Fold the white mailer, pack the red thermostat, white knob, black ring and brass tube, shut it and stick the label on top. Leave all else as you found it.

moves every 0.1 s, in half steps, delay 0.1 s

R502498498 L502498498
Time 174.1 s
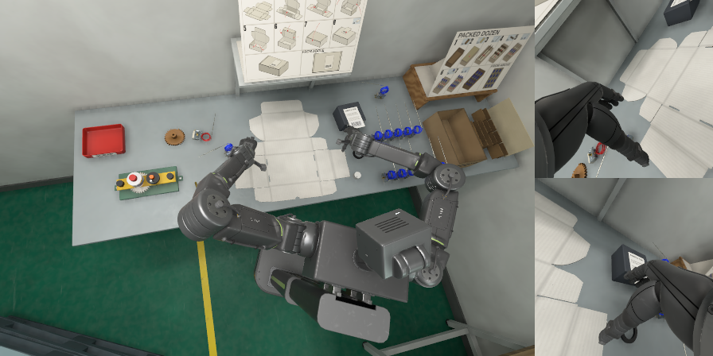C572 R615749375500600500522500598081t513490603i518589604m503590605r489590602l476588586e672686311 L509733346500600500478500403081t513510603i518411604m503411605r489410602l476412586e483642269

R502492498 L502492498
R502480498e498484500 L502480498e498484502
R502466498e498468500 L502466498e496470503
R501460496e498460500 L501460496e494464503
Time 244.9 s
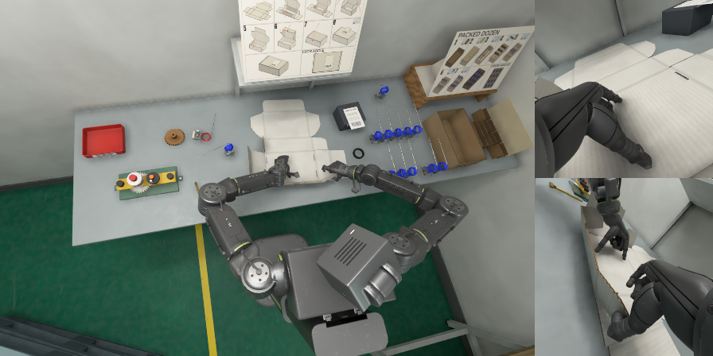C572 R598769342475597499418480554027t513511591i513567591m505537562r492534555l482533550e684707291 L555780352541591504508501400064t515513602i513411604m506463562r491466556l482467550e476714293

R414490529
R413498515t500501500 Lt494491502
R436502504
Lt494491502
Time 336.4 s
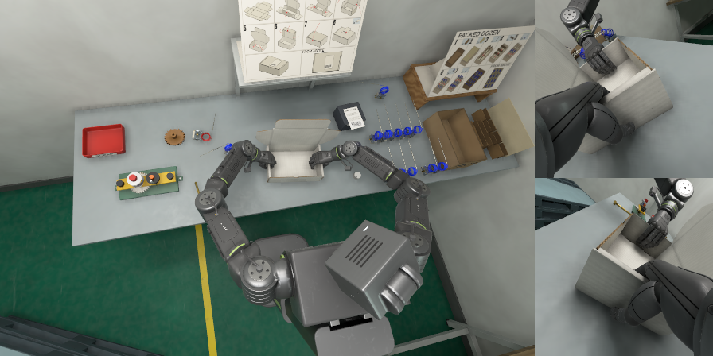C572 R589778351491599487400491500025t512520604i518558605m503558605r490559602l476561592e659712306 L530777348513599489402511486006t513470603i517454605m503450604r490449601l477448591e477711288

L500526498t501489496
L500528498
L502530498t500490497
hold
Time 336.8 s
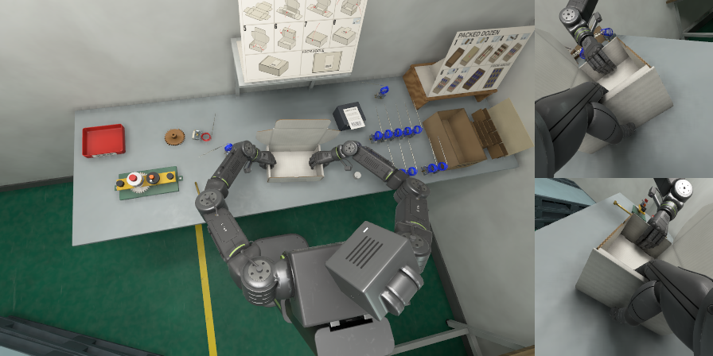C572 R589778351491599487400491500025t512520604i518558605m503558605r490559602l475561592e659712306 L530777348513599491402511486006t514470603i517454605m503450604r490449601l477448591e478711287

hold
hold
R502502500496502501500t500497500i500503500m500503500r500503500l501503500 L499510496t500492498i500505498
R502494502496504503500 L499498496492498501500t500497499i500502499
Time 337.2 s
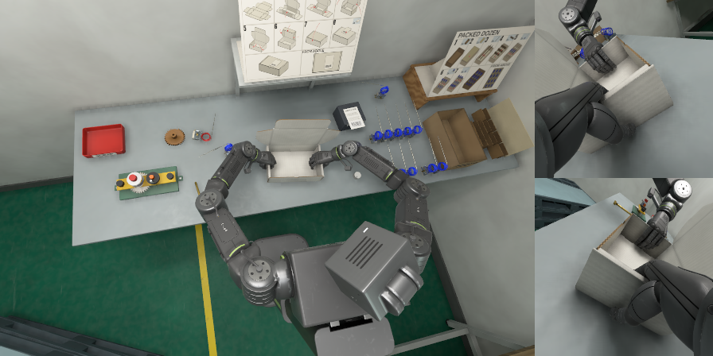C572 R589778351491599487400491500026t512520604i518558605m503558605r490559602l475561592e659712306 L530778348513599491402512486007t514471603i517454605m503450604r490449601l477448591e478711287

R502488502498504498500 L500490498491498506500t500501500i500499500r500499500l500499500
R502480500497506496500l501501500 L502482498493498507500t500501500i500499500m500498500r500498500l500498500
R502454498499508496500 L502454498495492505500t500502500i500499500m500497500r500497500l500497500
R500426498500512498500 L502426498496488503500t500502500i500498500m500497500r500497500l500497500e467460498
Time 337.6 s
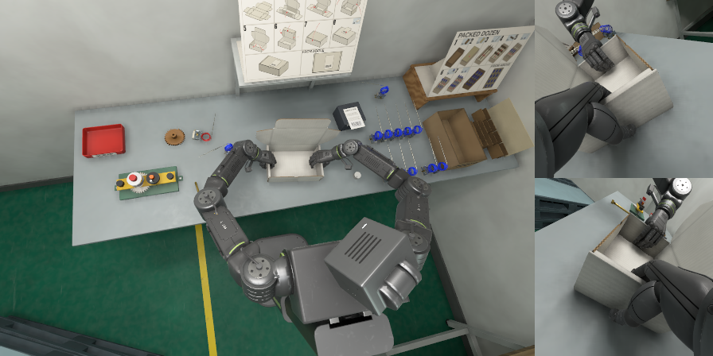C572 R590775352492599485400492503031t512518604i518561606m503561605r490562602l476564592e661710306 L530775348509599488402508484011t514473603i518452605m503448604r490447601l477446591e476709287

R499402496500512498500 L501400496498488500500t500506500i500493500m500494501r500494500l500494500e459448498
R499394496500510500500 L499394496t500509501i500488500m500492501r500492500l500492500
R500420498 L499420496i500489500
Lr500496501
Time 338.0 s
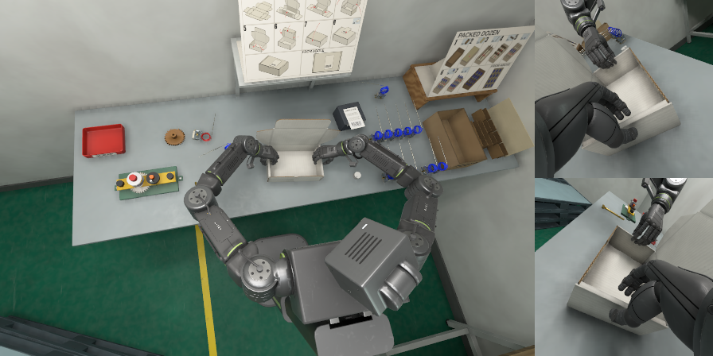C572 R590761352492599486401493509031t512517604i518561606m503561605r490562602l477564592e666705305 L530761348510599488403507479025t513480604i518443605m503441605r490440601l477439591e470703287

L500484498500498500500t499502500m500498500
hold
hold
hold
